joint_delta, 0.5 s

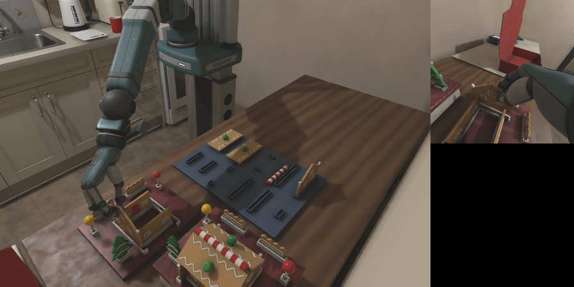R joints -37 66 56 9 43, 690 518 973, 1 52 -86, 100 7 6, 1, tips 15 40 124, 23 56 125, 7 56 125. Torso joints 706. Base. Camera 815 948 1456, -56 -56 -61, -71 71 0

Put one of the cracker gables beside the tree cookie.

R500505503492500499t501510497i499495498m499495497 B500500500
